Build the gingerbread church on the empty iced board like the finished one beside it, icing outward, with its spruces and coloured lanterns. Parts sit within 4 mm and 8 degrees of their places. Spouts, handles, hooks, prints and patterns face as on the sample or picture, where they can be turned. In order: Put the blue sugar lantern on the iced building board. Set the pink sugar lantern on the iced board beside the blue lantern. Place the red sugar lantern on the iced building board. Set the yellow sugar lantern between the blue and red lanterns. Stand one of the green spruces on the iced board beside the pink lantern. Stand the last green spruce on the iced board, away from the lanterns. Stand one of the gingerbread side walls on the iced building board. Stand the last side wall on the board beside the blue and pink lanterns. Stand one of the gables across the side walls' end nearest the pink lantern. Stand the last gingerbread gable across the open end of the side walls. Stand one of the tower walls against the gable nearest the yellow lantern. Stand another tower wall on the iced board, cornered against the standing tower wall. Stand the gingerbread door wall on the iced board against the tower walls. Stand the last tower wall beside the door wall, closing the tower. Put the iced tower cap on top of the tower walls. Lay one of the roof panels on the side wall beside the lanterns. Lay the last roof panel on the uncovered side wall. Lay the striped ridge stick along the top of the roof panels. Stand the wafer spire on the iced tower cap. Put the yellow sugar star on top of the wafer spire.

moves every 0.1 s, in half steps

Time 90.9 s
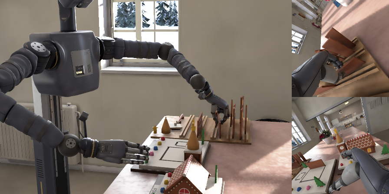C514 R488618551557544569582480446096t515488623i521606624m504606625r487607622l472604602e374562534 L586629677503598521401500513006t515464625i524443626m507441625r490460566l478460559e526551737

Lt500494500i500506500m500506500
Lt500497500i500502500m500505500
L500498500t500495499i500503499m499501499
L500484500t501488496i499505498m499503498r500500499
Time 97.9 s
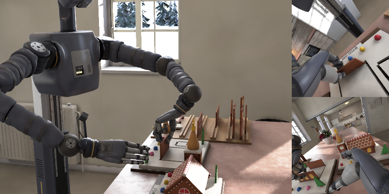C514 R488618551557544569582480446096t515488623i521606624m504606625r487607622l472604602e374562534 L518629606495598480598501478010t514465625i524441626m506440625r490457556l478458551e523563679

Lt500504500m500498500r500501503l500501503
Li500498500r500502507l501502506
L500490500t501505500i500495500m500496500r500500504l501500503
L500472500t501508500i500493500m500493500r500501503l500500503
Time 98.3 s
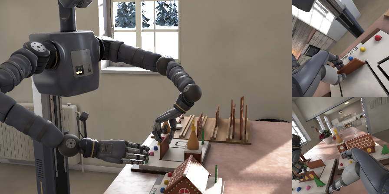C514 R488618551557544569582480446096t515488623i521606624m504606625r487607622l472604602e374562534 L518627606495598480598501478019t515470625i524436626m506436625r490459562l478460556e523562679

L501460501500498500500i500493500m500493500r500500502l500500502
L501458504500494500500r500500502
L509458510500482500500r500500502
L528456526501464499500r500500502l501500501
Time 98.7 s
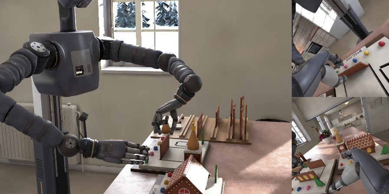C514 R488618551557544569582480446096t515488623i521606624m504606625r487607622l472604602e374562534 L520618608497598480599501488030t515476625i524431626m506431625r490459564l478460558e526558683

L549456545503448500500e528472585
L567456563501434501500r500501501e525470615
L580458574499426501500r500501501l500501501e517474627
L585460577500424500500e506474624
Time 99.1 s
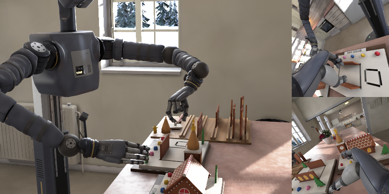C514 R488618551557544569582480446096t515488623i521606624m504606625r487607622l472604602e374562534 L536609622507598482592501538030t515476625i524430626m506431625r490460566l479461559e531552706

L586464578501424501500e497476613
L585470577501424501500e489478604
L587472575501424501500e482474597
L584476575501422501500
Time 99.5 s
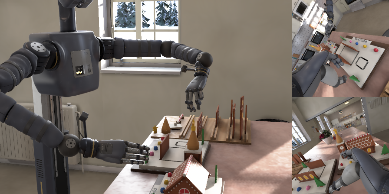C514 R488618551557544569582480446096t515488623i521606624m504606625r487607622l472604602e374562534 L555602639514598489556501583030t515476625i524430626m506431625r490460566l478461560e529547729

L584482575501422501500
L582486574503424503500
L583492571501424504500
L586494568500422506500e481482536
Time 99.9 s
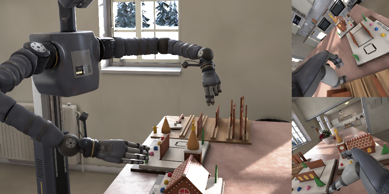C514 R488618551557544569582480446096t515488623i521606624m504606625r487607622l472604602e374562534 L573599656515599499501501600030t515476625i524430626m506431625r490460566l478461560e524544743

L587496567500424506500e489480523
L591498566500424506500e495484510
L596500567498424507500e500492500
L600500566497424508500e506490486
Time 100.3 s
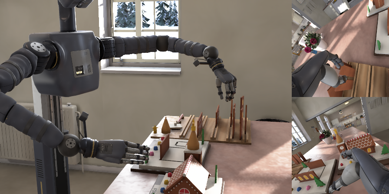C514 R488618551557544569582480446096t515488623i521606624m504606625r487607622l472604602e374562534 L591599669509600504452501588030t515476625i524430626m506431625r490460566l478461560e522541746

L603504566497424508500
L601508565495424507500
L595516560494428505500
L581522551494436503500
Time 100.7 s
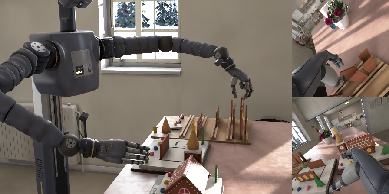C514 R488618551557544569582480446096t515488623i521606624m504606625r487607622l472604602e374562534 L615601685501600502410500543030t515476625i524430626m506431625r490460566l478461560e526541739

L558528537496450501500
L532534520499470501500
L514528506500484500500
L503514500
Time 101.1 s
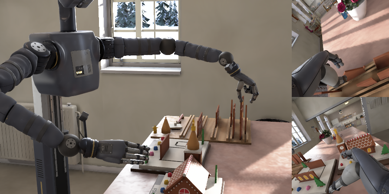C514 R488618551557544569582480446096t515488623i521606624m504606625r487607622l472604602e374562534 L621607689500600500403500524030t515476625i524430626m506431625r490460566l478461560e528544732

hold
hold
hold
L500512500500502500500t500493500i500506500m500505500
